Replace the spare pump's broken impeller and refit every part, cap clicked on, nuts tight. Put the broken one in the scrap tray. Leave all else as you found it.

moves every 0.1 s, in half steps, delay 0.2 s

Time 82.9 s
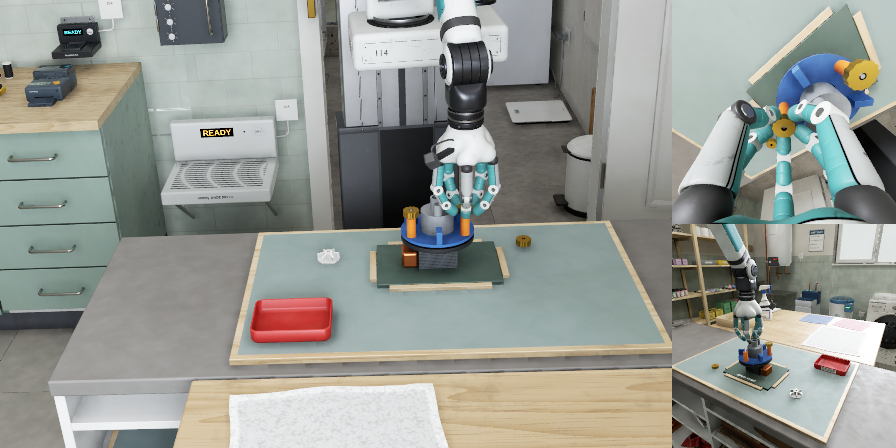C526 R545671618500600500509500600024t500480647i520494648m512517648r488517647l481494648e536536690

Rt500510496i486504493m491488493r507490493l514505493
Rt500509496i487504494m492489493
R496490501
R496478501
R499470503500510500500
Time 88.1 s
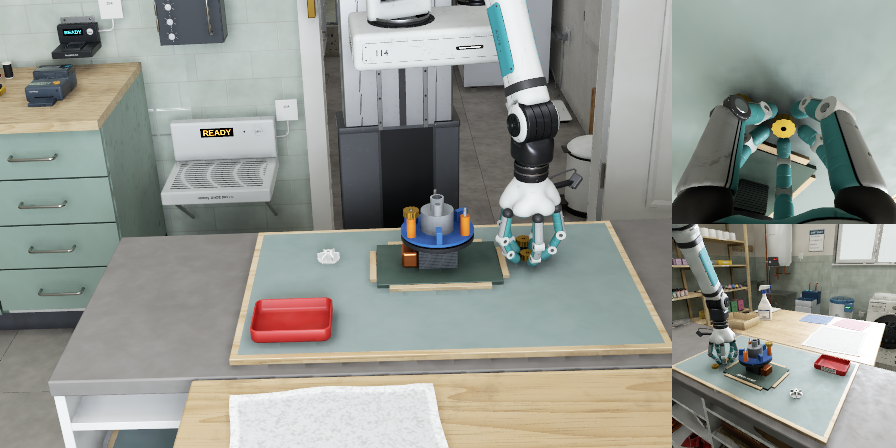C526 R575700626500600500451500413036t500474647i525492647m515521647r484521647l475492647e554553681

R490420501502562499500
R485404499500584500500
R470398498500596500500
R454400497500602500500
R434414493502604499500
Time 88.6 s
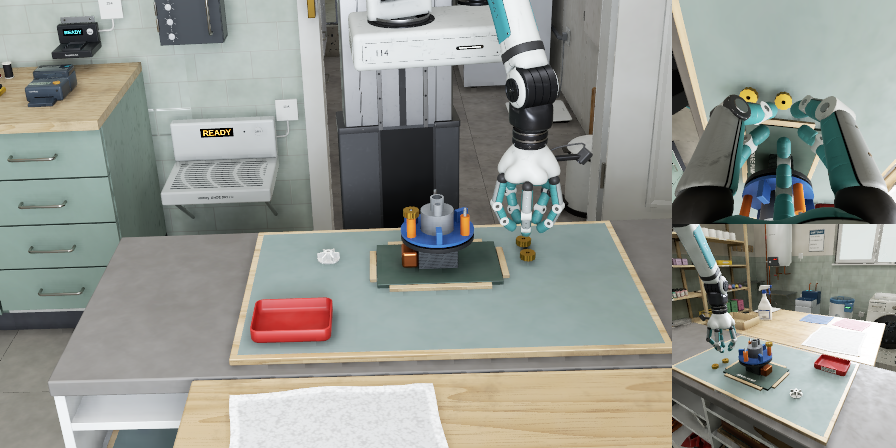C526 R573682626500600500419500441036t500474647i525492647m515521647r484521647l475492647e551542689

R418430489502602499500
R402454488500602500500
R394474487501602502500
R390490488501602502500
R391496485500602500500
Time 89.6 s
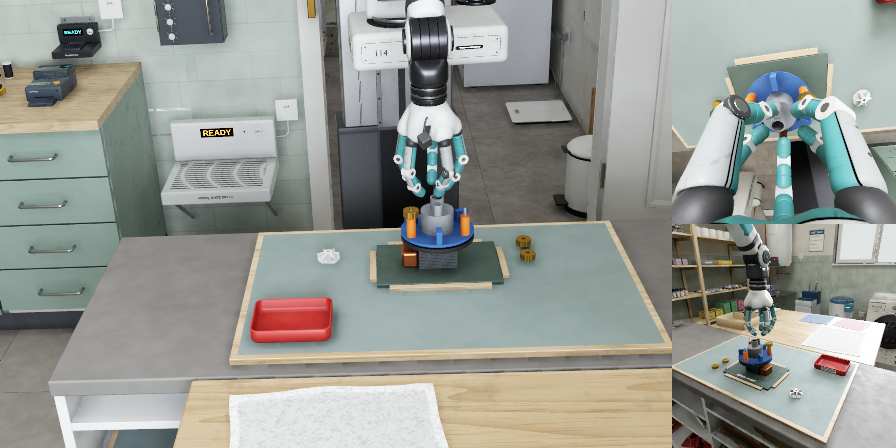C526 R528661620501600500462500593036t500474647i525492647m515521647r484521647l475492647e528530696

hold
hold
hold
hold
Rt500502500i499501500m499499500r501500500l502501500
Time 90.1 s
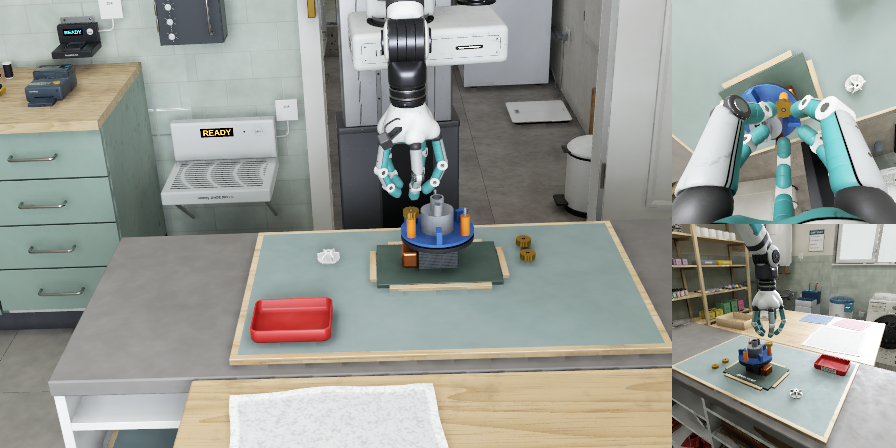C526 R521661619500600500483500599036t500474647i525492647m515521647r484521647l475492647e525530695

Rt500505500i495502500m497496500r503497500l505502500
Rt500508500i492503500m497495500r505494500l506502500
Ri494502500m497495500r506492500l506502500
Rt500506499i494502499m496495499r503495499l506502499
Rt500502499i497501499m498498499r501498499l503501499
Rt500510495i485505492m491488492r508489492l515505492
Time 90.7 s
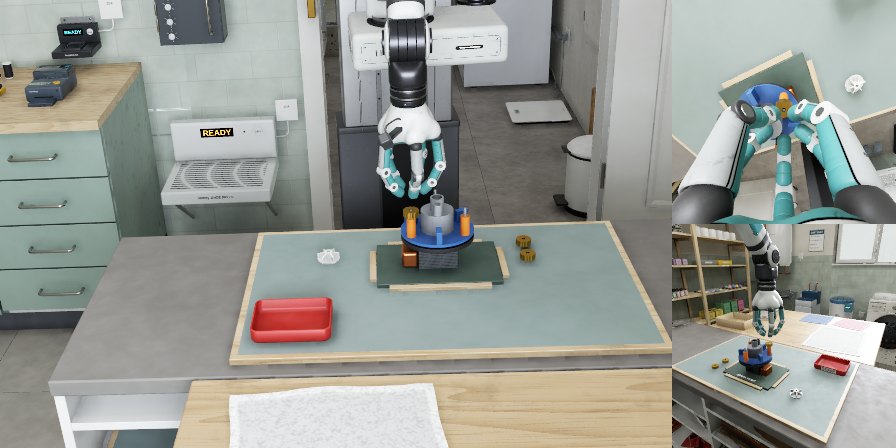C526 R522661619500600500483500599024t500481647i519494647m512516647r488516647l480494647e525530695

Rt500501500i498501500m499498500r501499500l502501500
Rt500504498i494502497m496494497r504495497l507502497
Ri496501498
R499500503t500498502i503499502m501502502r498502503l498499502
R499520503t500499501i500500501m500500501r499501501l500501500
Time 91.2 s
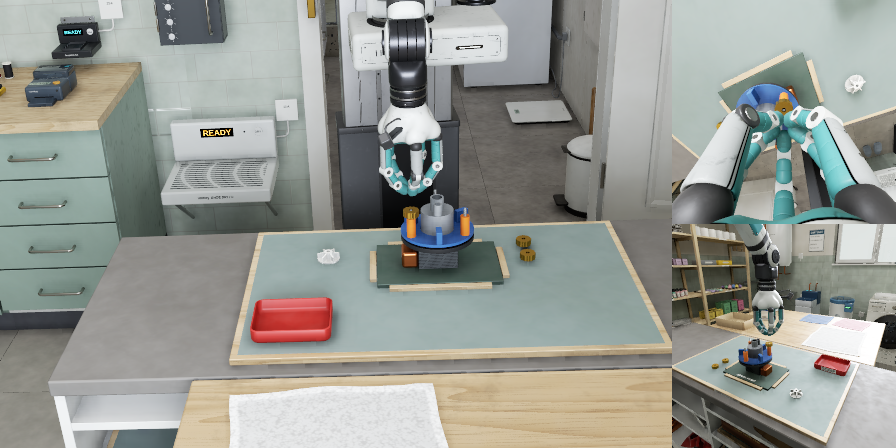C526 R522661619500600500483500599008t500487645i511496644m507510644r493510644l489496644e525530695

R499546503i499501500m499499500
R498550501t500499501i502500501m501501501r499501501l498499501
R498536501500498500500t500499501
R499518503500468500500
R499512504500426500500m502502501l498499501
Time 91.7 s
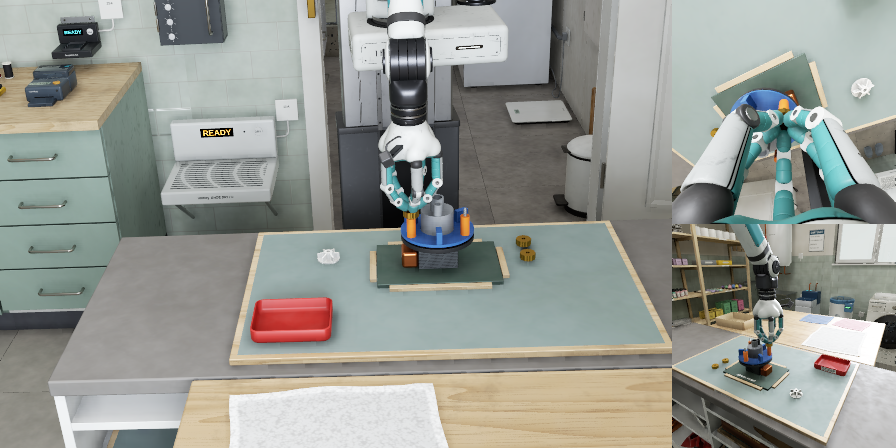C526 R522669619500600500483500599012t500485646i512496646m507511646r492511646l488496646e525534692

R499512504500400500500i503499501
R499512503500392500500i503499502r500502502l497500502
R499512503500390500500m503503502l496500502
R497512503500390500500i503498502r499503502
R497514503500390500500i504498502m503503502l495500502
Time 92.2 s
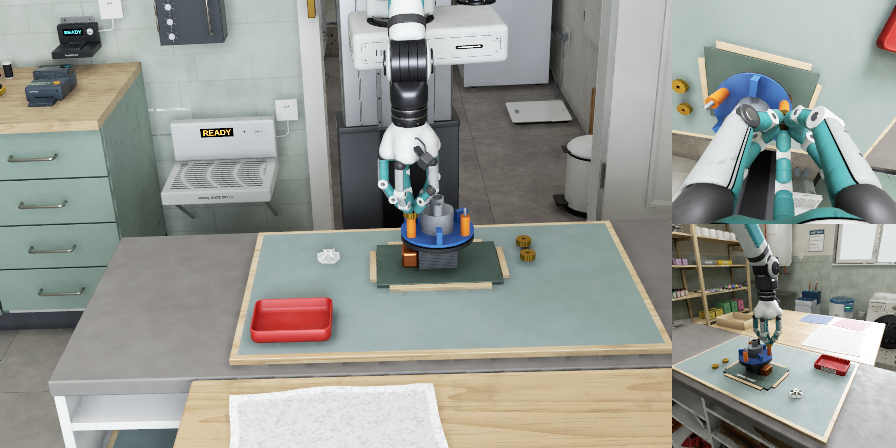C526 R522669619500600500421500561012t500485647i513496645m507511645r492511646l488495645e525535691

R499514503500390500500r499504502
R499514503500390500500i505498503l495501503
R497514503502390499500m503504503r499505503
R497514503502390499500i506498503m504504503l494501503
R497514503500390500500
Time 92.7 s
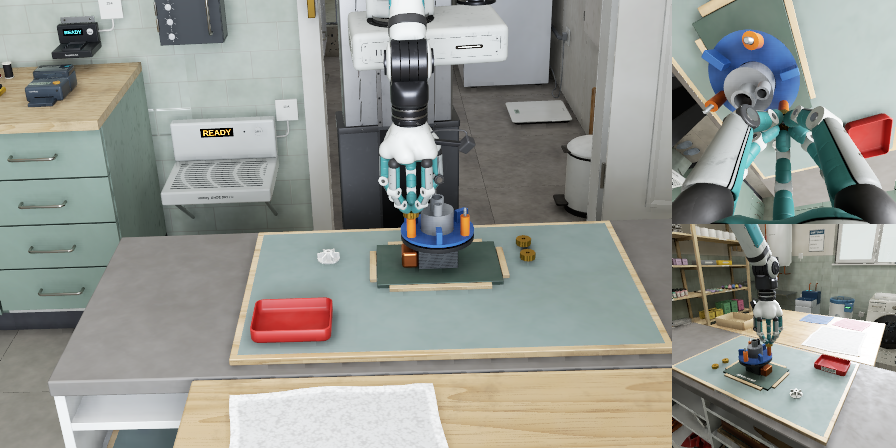C526 R522669619500600500406499467012t500485647i512496646m508511646r491510646l488495646e525535691

R497514503500392500500i507498503m504505503r499506503l493501503
R499514503502392499500
R499514503502390499500i507498504r499507504l492501504
R499514503500390500500m504506504
R499514503500390500500i508498504r498508504l491501504
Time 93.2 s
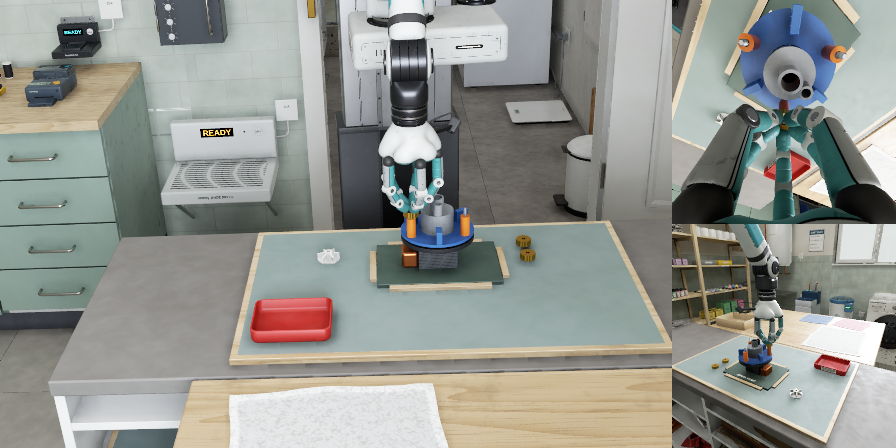C526 R522669619500600500476500403012t500485647i513496646m508511646r492510646l488495646e525535691

R499514503502390499500l491501504
R499516503502390499500r498509503
R499516503500390500500m504506503r497509503l491501503
R499516503501390502500i508498504m504507504l490501504
R499516503501390502500r497508504
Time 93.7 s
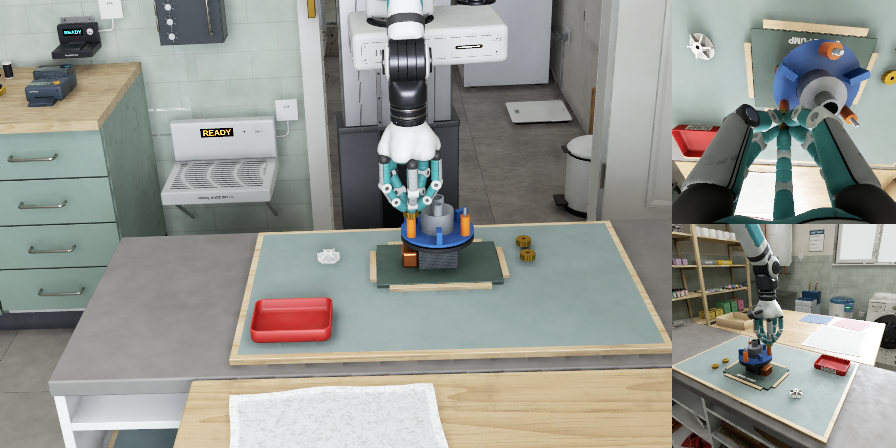C526 R521669619500600499569499427012t500485647i513496646m509511646r492511646l487495646e524534691

R499516504503390501500i508497504r497505502l496500502
R499516504500392500500r500496499l505499498
R499516504500392500500m504507503r501494497l507499497
R498516505500390500500i507496504
R498516505500390500500
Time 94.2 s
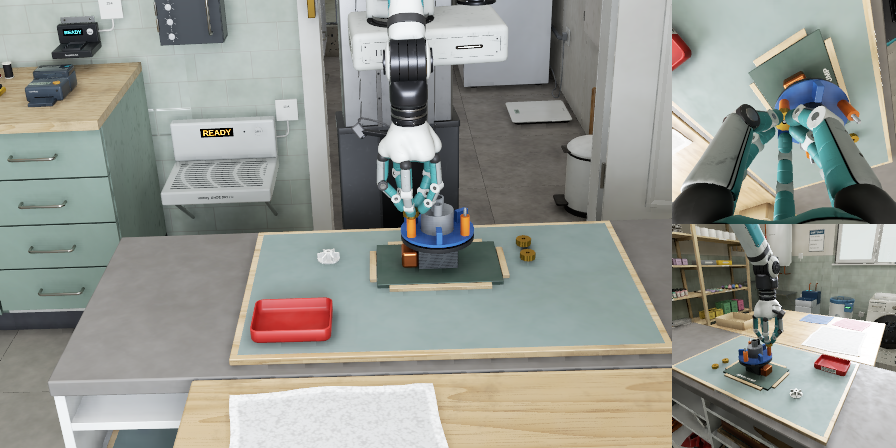C526 R522669618500600500600500508017t500485647i514496646m509511646r489517649l480496649e525535691

R498516505500390500500m504507504
R499516504500390500500i508495504r501499500
R499512504500406500500i508494504
R499500504499448498500
R497494503499500498500i508494504m505507504
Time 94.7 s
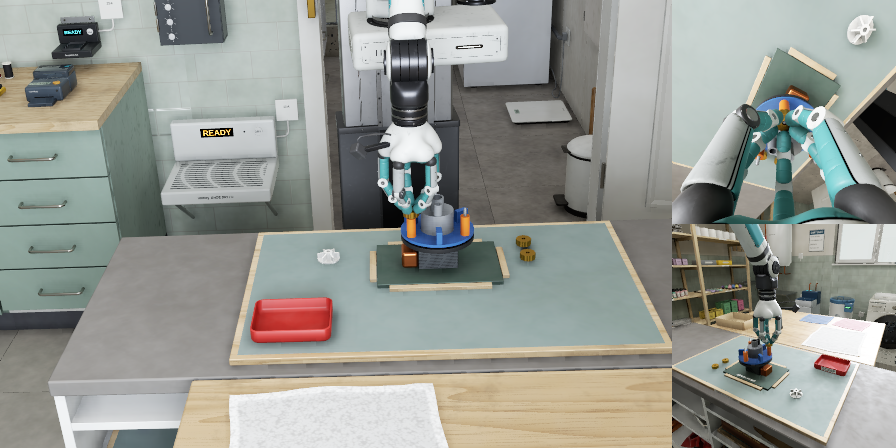C526 R522669619500600500540500592014t500485647i514497646m508512646r491513647l485495647e525535691

R497494503499554498500
R498494505498592501500i497502499m499497499
R499496504498606501500i494503497m497495497
R499498503500608500500i494503497m497494497
R498498501500608500500m498497498
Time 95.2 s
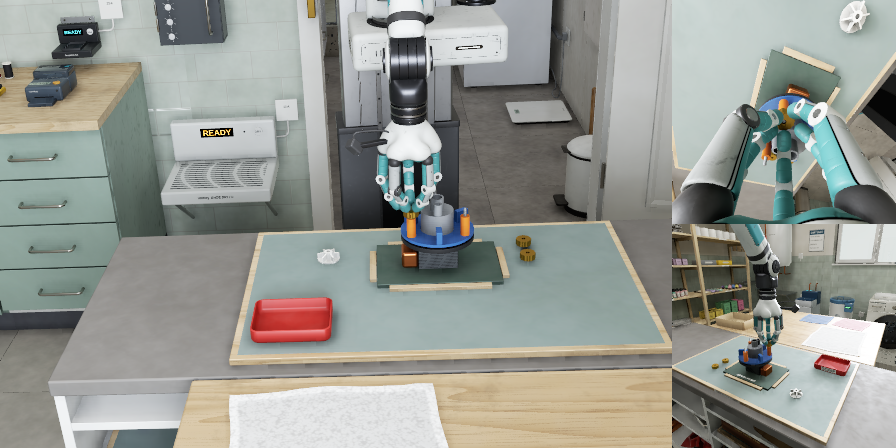C526 R521668619500600500567500574017t500485647i519493649m512517649r491512647l485495647e525534692

R498498501500608500500i498501499
R499498503500608500500
R499498503500608500500
R499498503500608500500
R499498503500608500500
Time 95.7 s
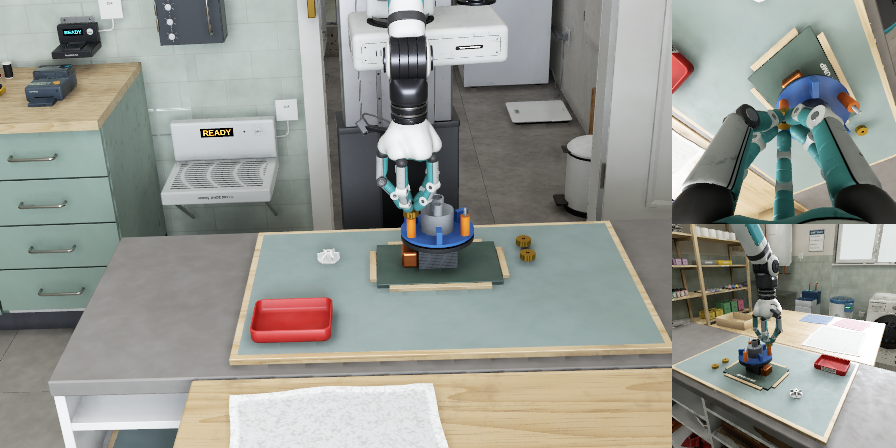C526 R522668619500600500599500484014t500485647i514495647m509513647r491512647l485495647e525534692

R498498501500608500500
R498500501500608500500
R499500503499608498500
R499500503499608498500
R499498503500608500500
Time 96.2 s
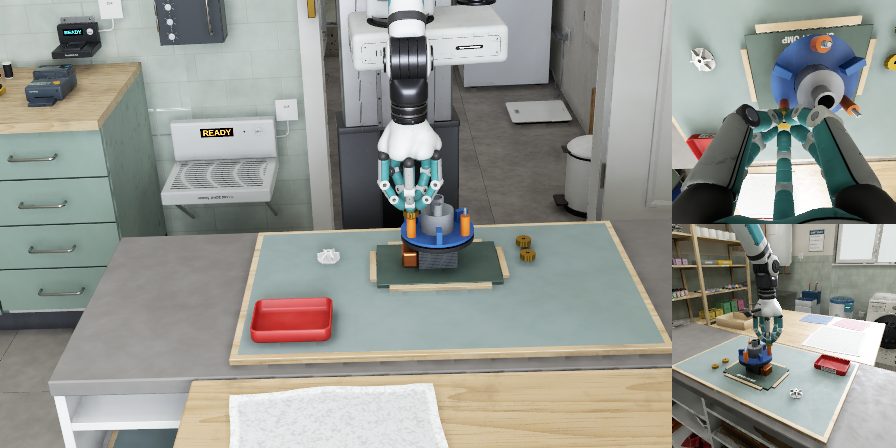C526 R522668619500600500541500409014t500485647i514495647m509513647r491512647l485495647e525534692

R499498503500608500500
R499498503500608500500
R499498503500608500500
R498498501500608500500
R498498501500608500500
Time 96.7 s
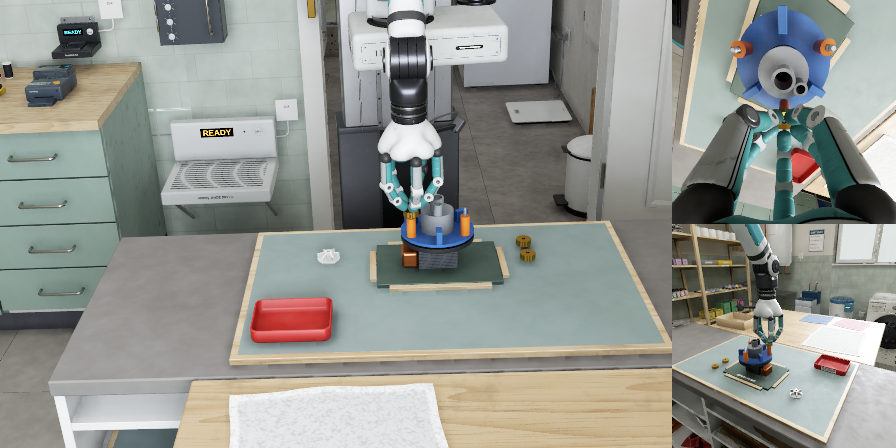C526 R522668619500600500445500416014t500485647i514495647m509513647r491512647l485495647e525534692

R499498503500608500500
R499500503500608500500
R499500503500608500500
R499498503500608500500
R499498503498608501500
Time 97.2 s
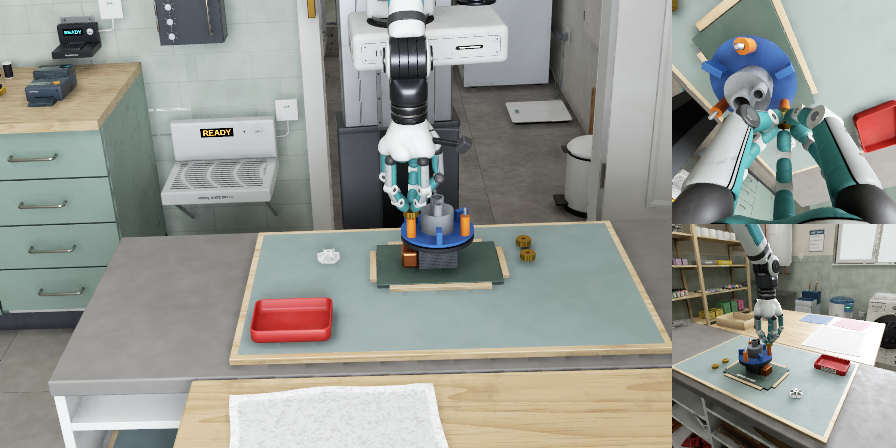C526 R522668619500600500400500500014t500485647i514495647m509513647r491512647l485495647e525534692

R499498503498608501500
R499498503500608500500
R498498501500608500500
R498498501500604500500
R499498503500568500500
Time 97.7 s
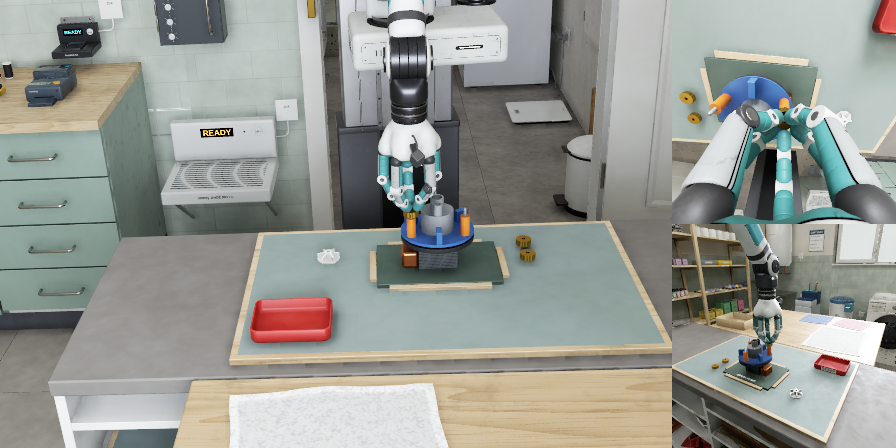C526 R522668619500600500446500584014t500485647i514495647m509513647r491512647l485495647e525534692

R499498503500526500500
hold
hold
R499508503
R499516503500494500500
R499512503500456500500
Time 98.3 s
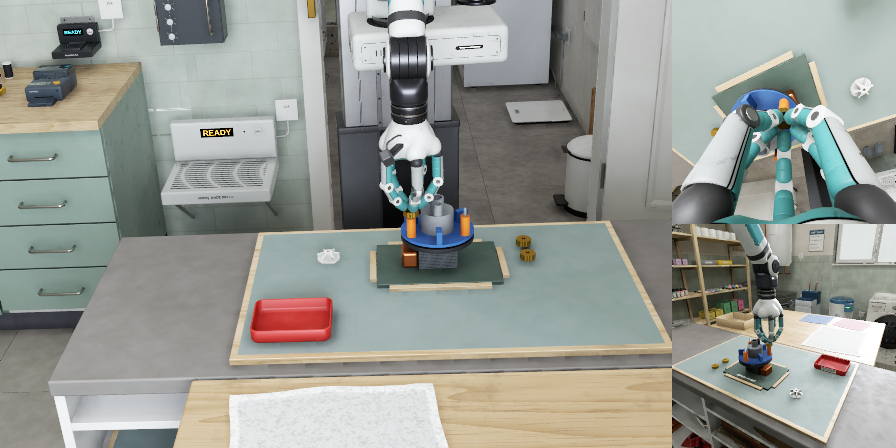C526 R522668619500600500483500599014t500485647i514495647m509513647r491512647l485495647e525534692

R499510503500416500500
R499510503500396500500i501499501
R499510504500390500500
R499510504502390499500r502499499l501500499
R499510503502390499500i501498502m499499500
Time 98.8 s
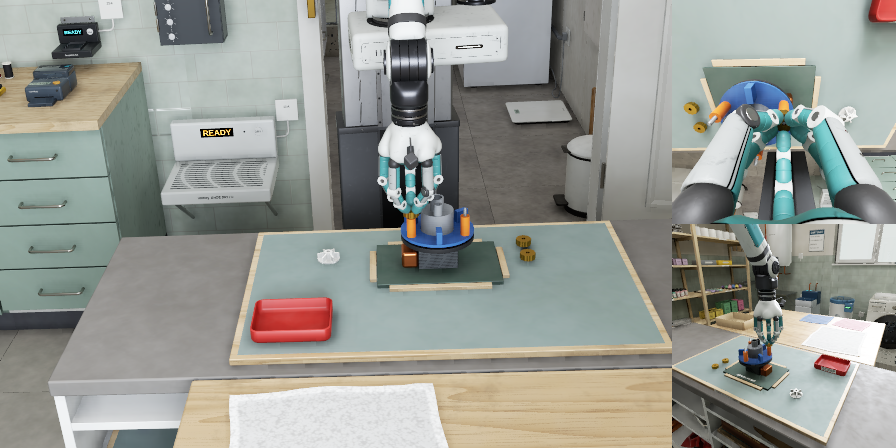C526 R522669618500600500438500578015t500485647i514496646m509513647r490513647l485495647e525534691

R497510503502390499500
R498510505500390500500i502498502m500499500l502501499
R498510505500390500500l503501499
R498510505502390499500r503499499
R498510505502390499500i503498503r504499499l504502499
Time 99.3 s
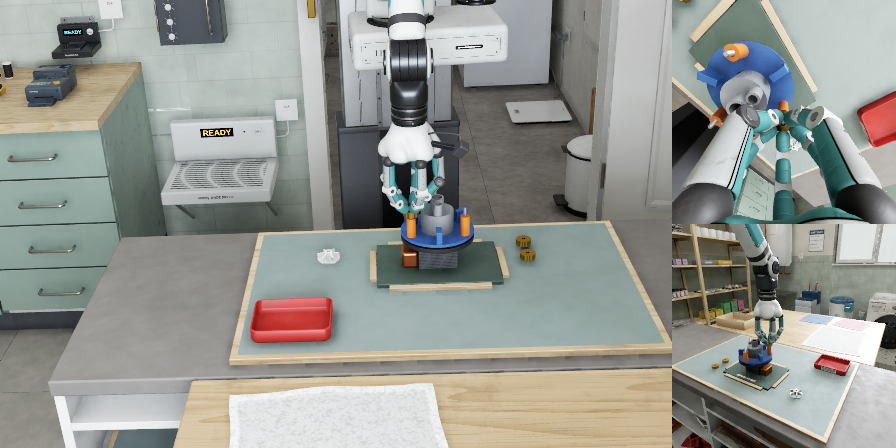C526 R522669618500600499400500490014t500485647i513496646m509512647r490512647l484494647e525534691

R498510505500390500500i504498503
R498510505501390502500
R497510503501390502500
R497512503501390502500l504503498
R497512503501390502500i504499503l504504498
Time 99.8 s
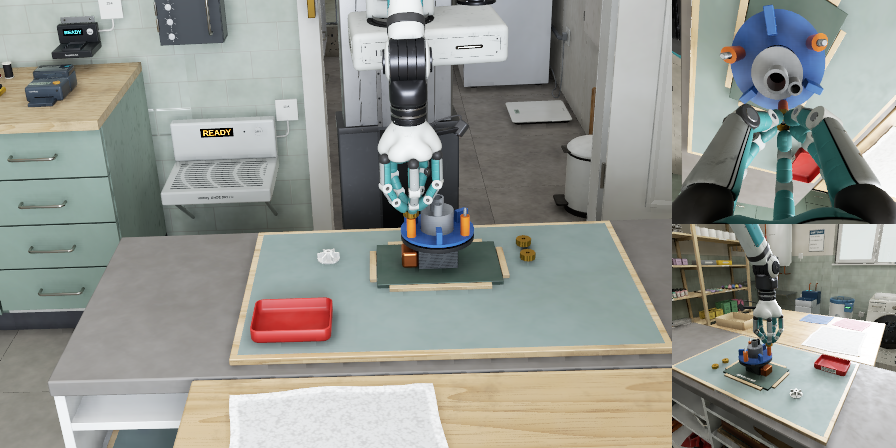C526 R522669619500600499454499411014t500485647i513495646m509512647r492513647l485494647e525534691

R497512503501390502500i504499503
R497512503501390502500i505499503
R497512503500390500500r501499498l504505497
R499512503500390500500r501498498
R499512503501390502500
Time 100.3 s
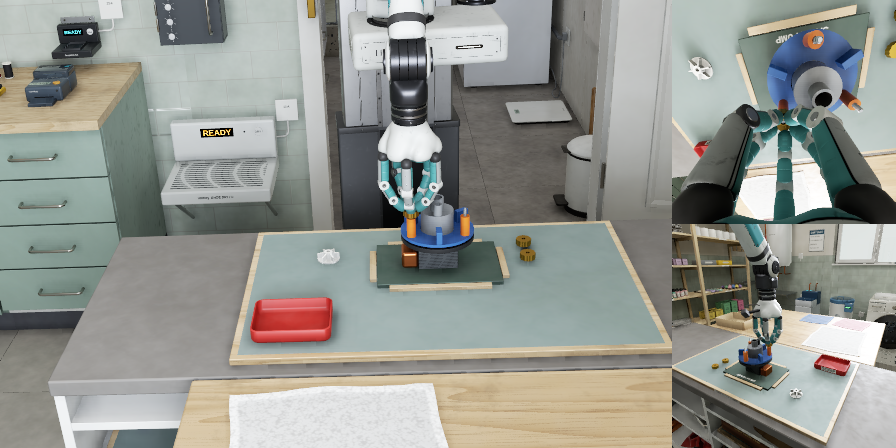C526 R522668619500600500549500413014t500485647i514495646m509512647r492513647l485494647e525534691

R499512503499390503500r500499500
R499512503498390501500i505498503m499500499r499500501
R499512503500390500500r498501501
R499512503500390500500l505503497
R499512503499390498500
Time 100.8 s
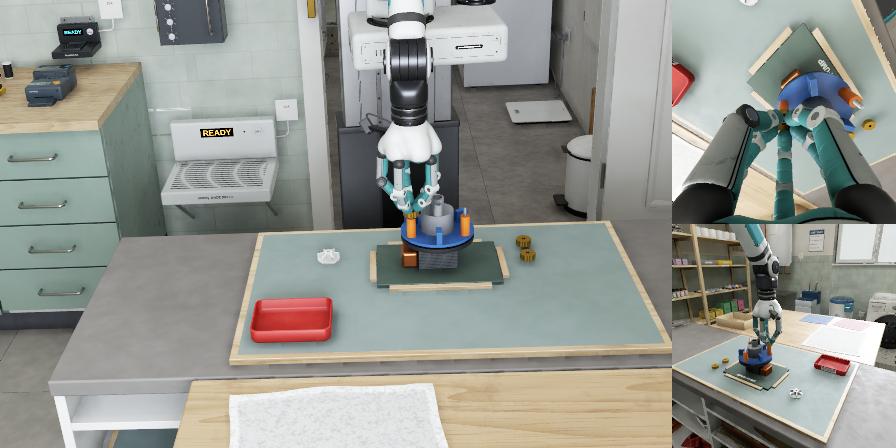C526 R522668619500600500600500494013t500485647i514496646m509512647r492512646l485496647e525534691

R499512503499390498500i505497503
R499512503499390498500r498500501
R499512504500392500500i505496504l505502497
R499506504500418500500m499498500
R499496504499460498500i505495504m499498499r498501502
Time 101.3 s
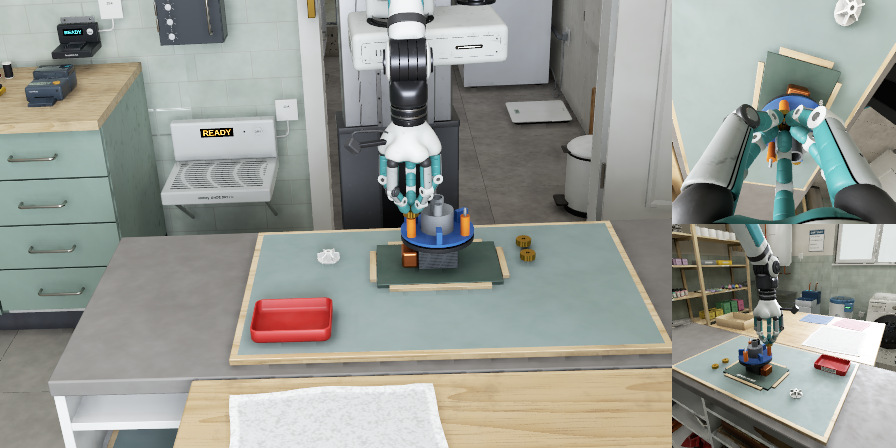C526 R521668619500600500559500581014t500485647i514497646m509513647r492512646l485496647e525535691

R499494504499516498500m499498499l505502497
R499494503499570498500i504496502r500500501l500499500
R499496503500598500500i498501498r501499499l497498502
R497498503500606500500i496503497m500500501
R499498503500608500500
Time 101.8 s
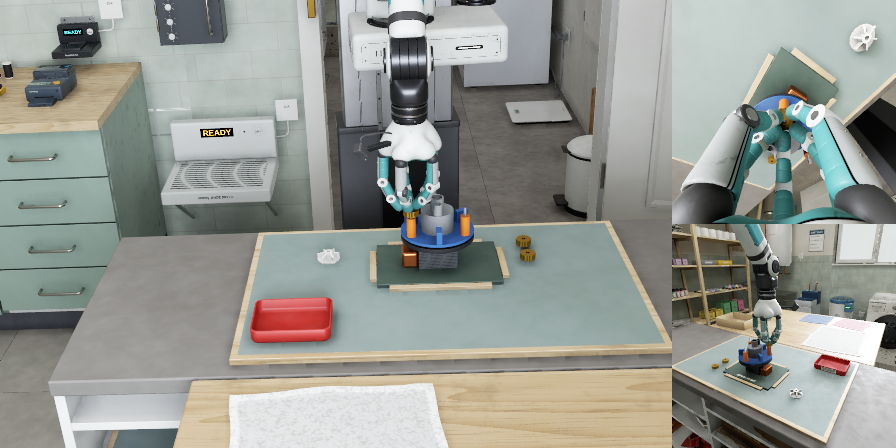C526 R522668619500600500548500588014t500485647i518492650m508512646r490513648l489498644e525534692

R499498503500610500500
R498498501500608500500
R498498501500608500500
R499498503500608500500
R499500503500608500500
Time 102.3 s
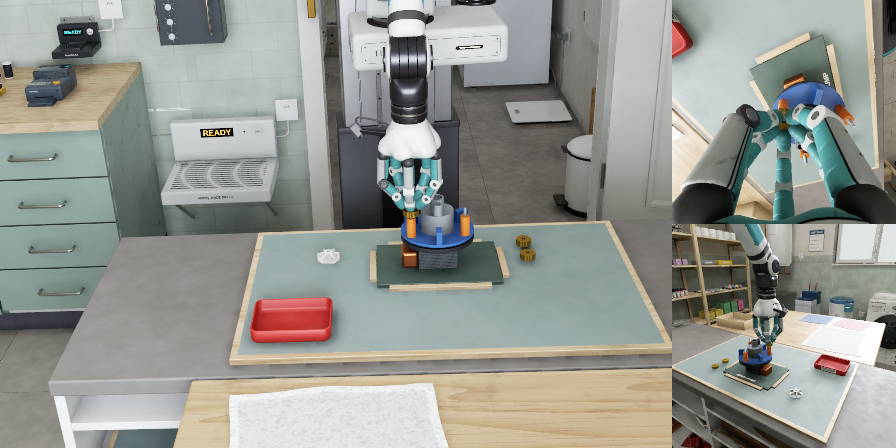C526 R522668619500600500600500508013t500485647i515495647m508512647r491512647l487496646e525534692

R499500503500608500500
R498498501500608500500
R499498503500608500500
R499498503500608500500
R499498503500608500500
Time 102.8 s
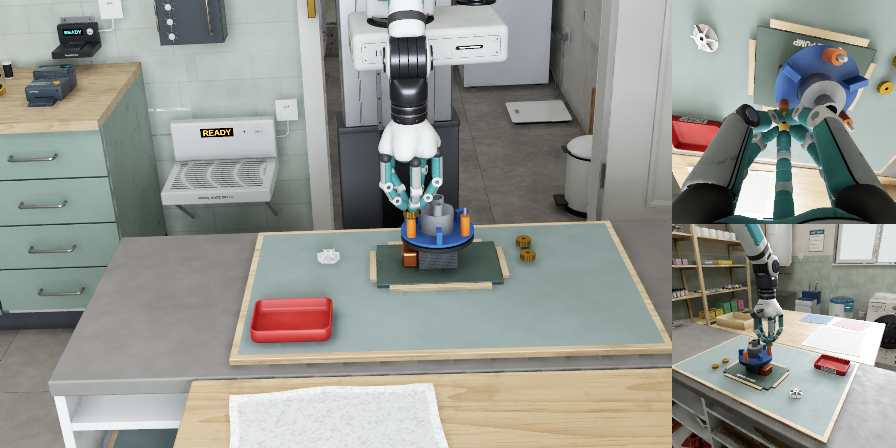C526 R522668619500600500561500421013t500485647i515495647m508512647r491512647l487496646e525534692

R498498501500608500500
R499498503500608500500
R499500503500608500500
R499500503498608501500
R499498503498608501500
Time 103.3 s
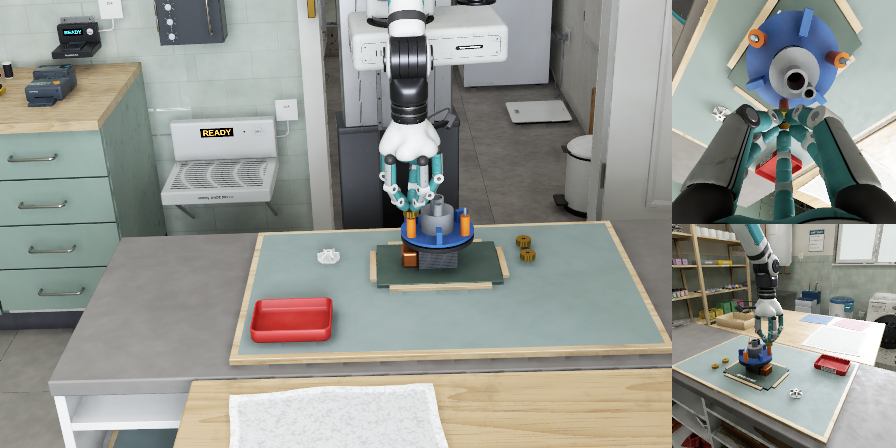C526 R522668619500600500467500406013t500485647i515495647m508512647r491512647l487496646e525534692

R499498503499608498500
R498498501499608498500
R498498501500608500500
R499498503500608500500
R499498503500608500500
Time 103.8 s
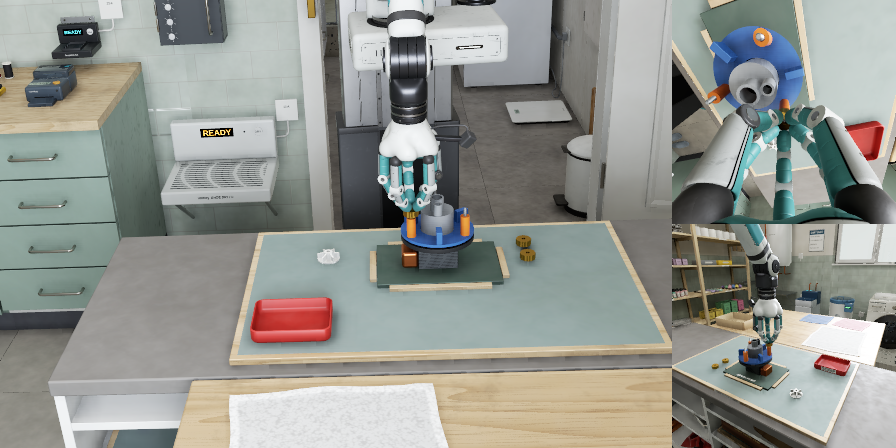C526 R522668619500600500403500476013t500485647i515495647m508512647r491512647l487496646e525534692

R499498503500608500500
R499498503500608500500
R499498503500608500500
R499498503500608500500
R498498501500596500500
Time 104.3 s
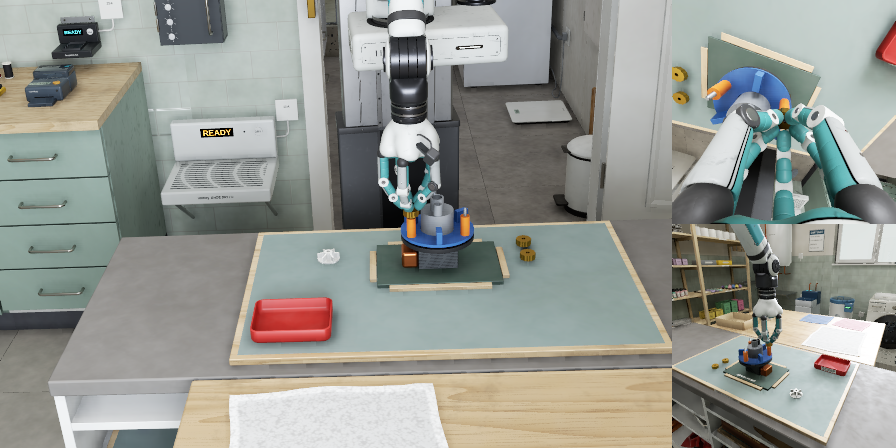C526 R522668619500600500427500569013t500485647i515495647m508512647r491512647l487496646e525534692

R498500501500556500500
hold
R499498503
hold
R499500503
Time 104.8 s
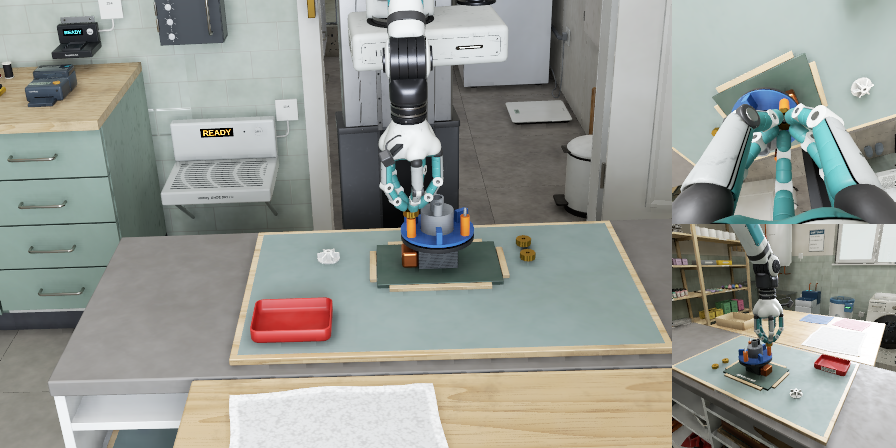C526 R522668619500600500483500599013t500485647i515495647m508512647r491512647l487496646e525534692

R499508503
R499514503500488500500
R499510503498448501500
R499510503500410500500m501501500
R499510503500394500500l499500501
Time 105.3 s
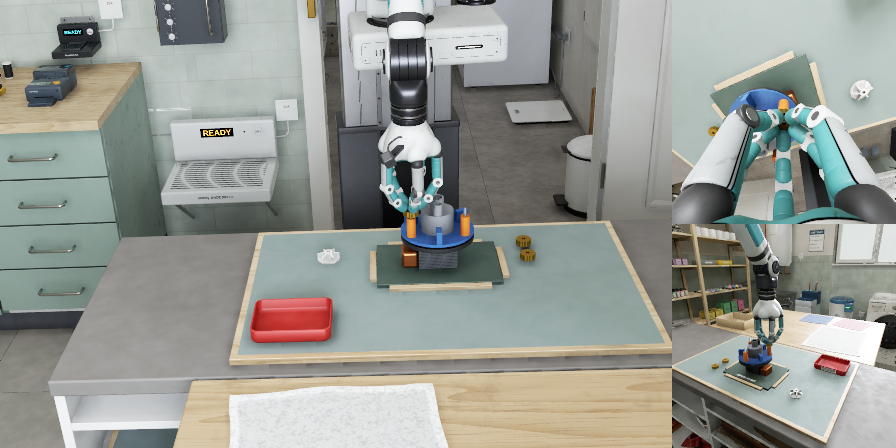C526 R522668619500600500476500597013t500485647i515495647m508511646r491511646l487496646e525534691

R499508503500390500500m502501501r500502501
R499508503499390498500m502501501l498500501
R499508503499390498500
R499508503500390500500l497500501
R499508503500390500500m503501501r501503501
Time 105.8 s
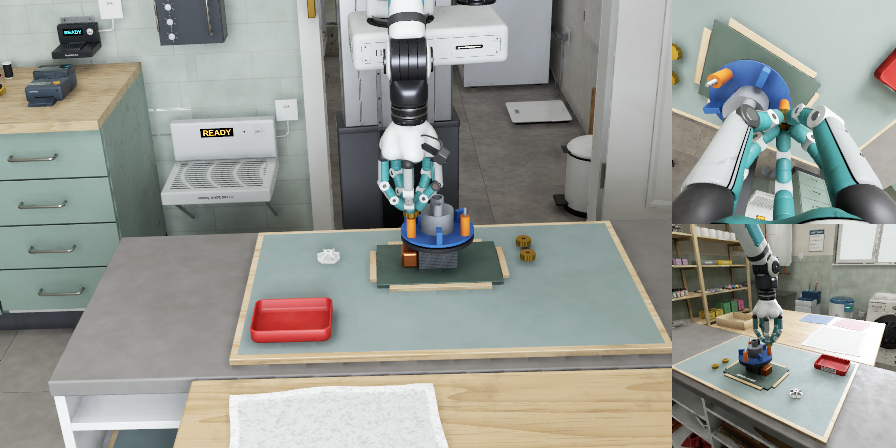C526 R522668619500600500407500536013t500485647i515495647m508512646r491511646l487496646e525534691

R499508503500390500500
R499508503500390500500l497500502
R499508503500390500500l496500502
R499508503502390499500m503502502r500504502
R499508503502390499500
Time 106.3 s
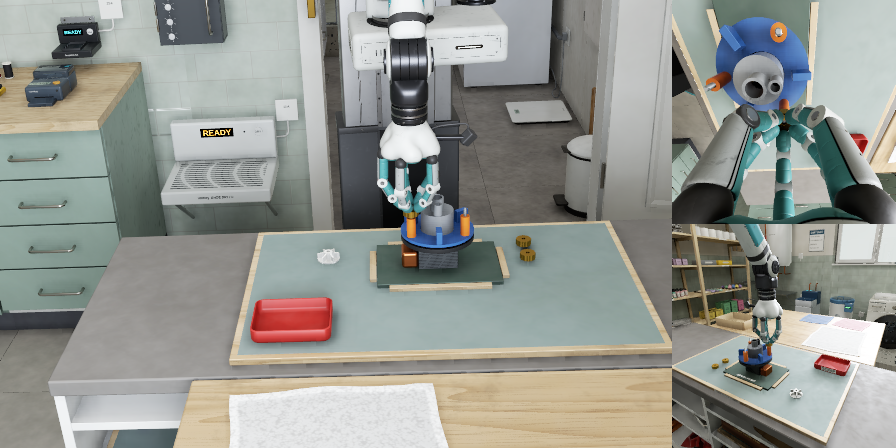C526 R521668619499600500419499441013t500485647i515495647m508512646r491511646l487495646e525534691

R499508503499390498500
R499508503499390498500i499500499m504502502l495500502
R499510503500390500500m504502503l495500503
R499510504502390499500r500505503
R499508504502390499500i498501499m504503503l494500503
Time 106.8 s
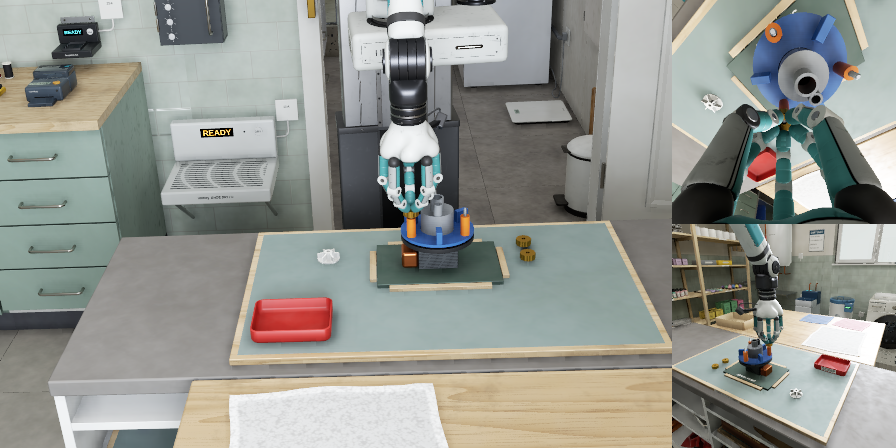C526 R521668619500600499506499400012t500485647i515495647m508511646r491511646l487495646e525534691

R499510504501390502500
R499510504501390502500l494500503
R499510504502392499500i497501499r499506502
R499510504502392499500m504504502
R498510505500390500500i497502499r499506502l494499502
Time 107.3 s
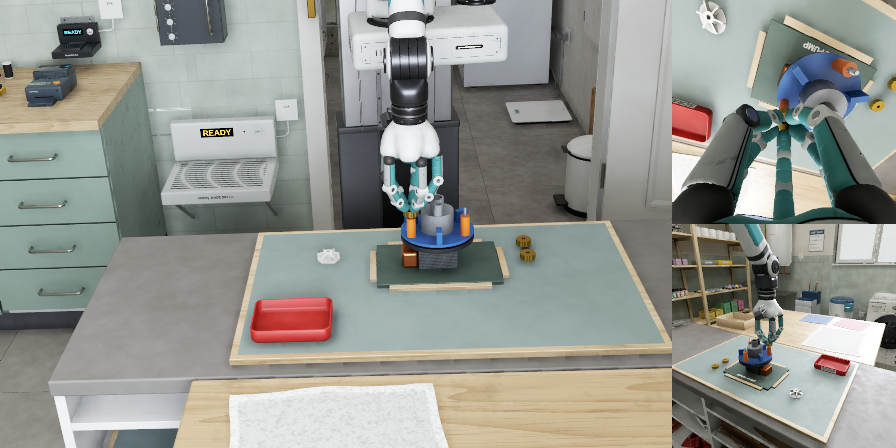C526 R522668618500600499587500451012t500485647i515495647m508511646r492511647l486496647e525534691

R499510504501390502500
R499510504501390502500
R499510504502390499500i496501499m505503503l500499500
R498510505500390500500l503500499
R498510505500390500500r498505503l504500499
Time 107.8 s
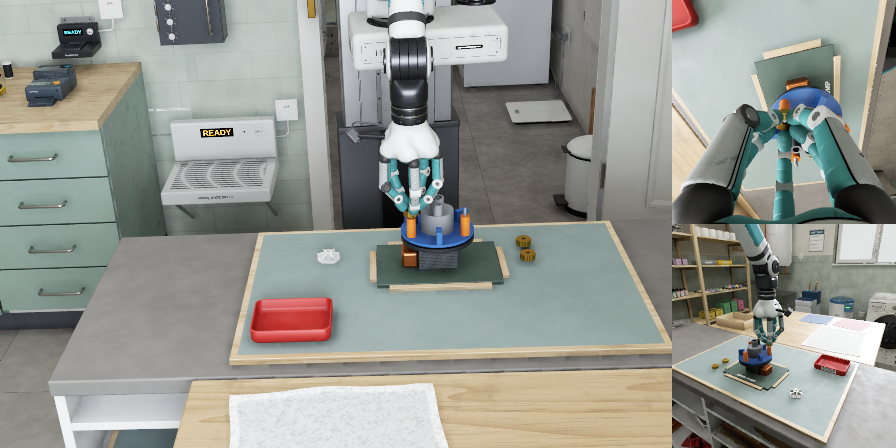C526 R522668618500600500589500546014t500485647i516496647m509512646r492512646l481495648e525534691

R498510505500392500500i496500498l503501499
R498504505500426500500i496500498
R498494505
R498492505500528500500i496500498
R499494504500578500500i499500499m501500500r500499499
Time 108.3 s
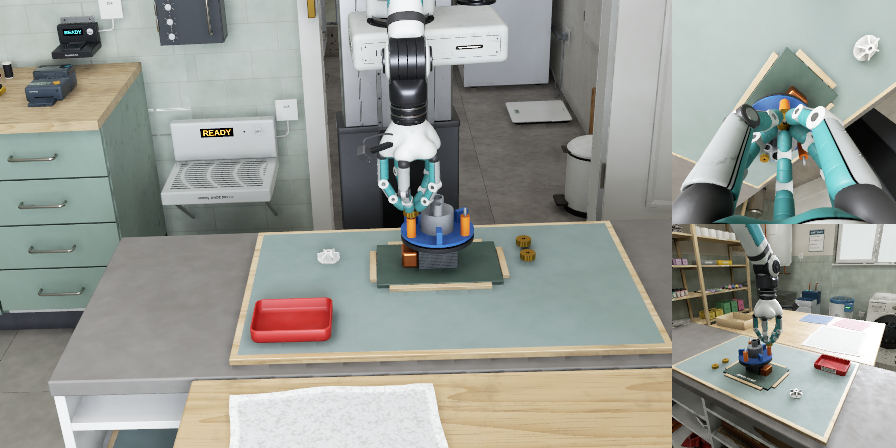C526 R522668618500600500527500596015t500485647i514496647m509513647r492513647l485495647e524534691

R499496503500602500500i502500500m497498498r501496498
R498498501500608500500
R498498501501608502500m497498499
R499498503501608502500i501499501
R499498503500608500500
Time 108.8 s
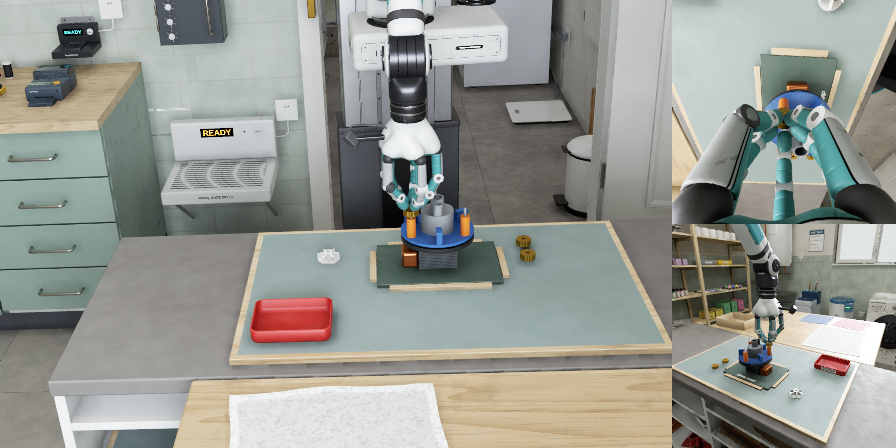C526 R522667619500600500586500551015t500485647i513496646m510513647r491513647l485496647e524533692

R499498503500610500500
R498498501500610500500
R499500503500608500500
R499500503500608500500
R499498503500608500500
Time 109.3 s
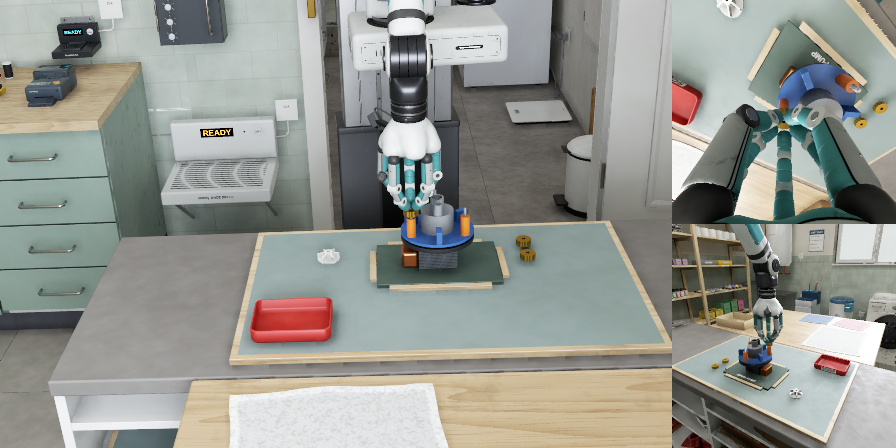C526 R522667619500600500593500464014t500485647i514495647m509512647r491513647l485496647e525533692

R498498501500608500500
R499498503500608500500
R499498503500608500500
R499498503498608501500
R498498501498610501500
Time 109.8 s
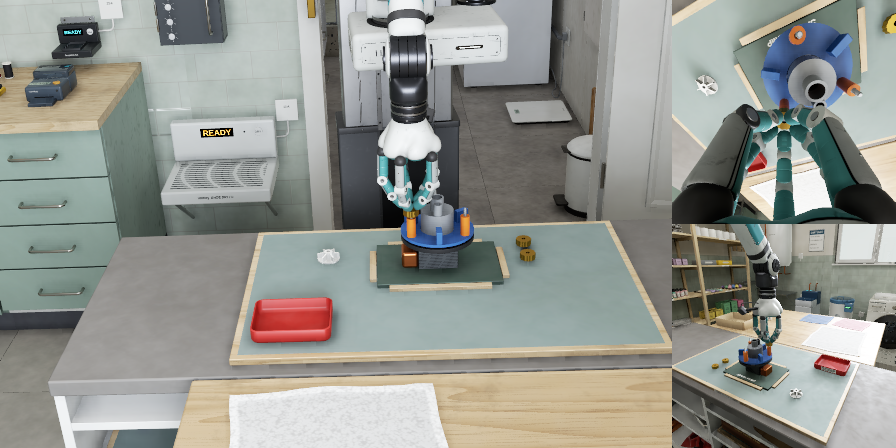C526 R522667619500600500511500401014t500485647i514495647m509512647r491513647l485496647e525533692

R499498503500610500500
R499498503499608498500
R499500503499608498500
R498498501500608500500
R498498501500606500500
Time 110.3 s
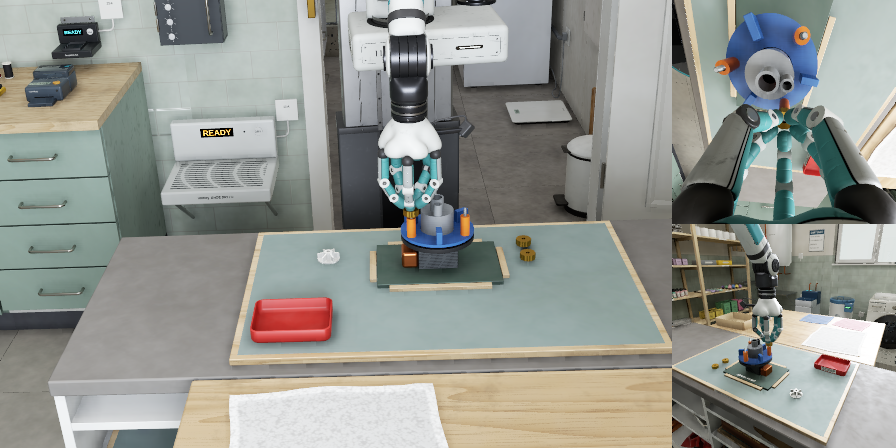C526 R522667619500600500422500437014t500485647i514495647m509512647r491513647l485496647e525533692

R499498503500572500500
R499498503500530500500
R499498503
hold
R499500503
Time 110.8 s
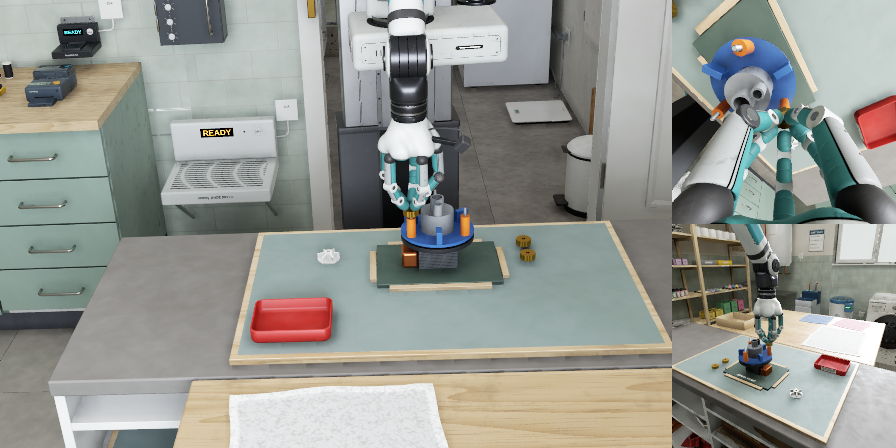C526 R522667619500600500400500494014t500485647i514495647m509512647r491513647l485496647e525533692

R498506501
R498516501500498500500
R499514503500466500500
R499512504500426500500i501501500m501501500
R499510504500402500500l502501499
R499510504502396499500m503501501
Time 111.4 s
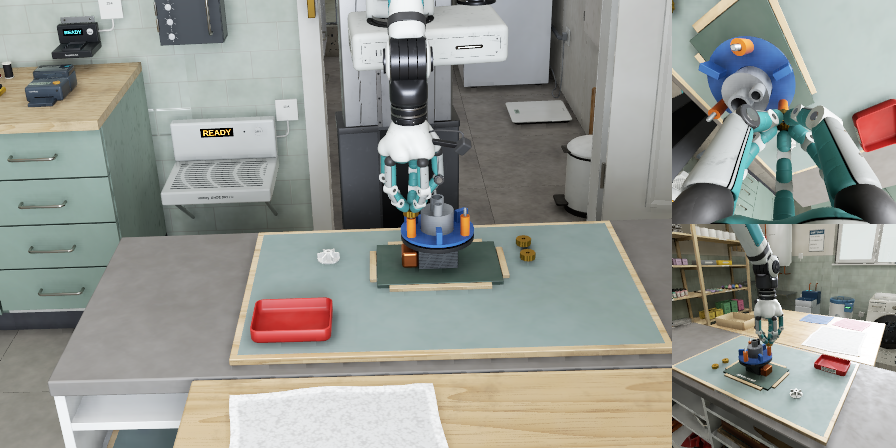C526 R522668618500600500401500485013t500485647i513495646m507512646r491513647l484495647e525534691

R499510504502396499500i501500501l502502499
R498510505502396499500
R498510505500396500500m504500501r500499499
R498510505500396500500l503503498
R497510503501396502500i501499502m504500502
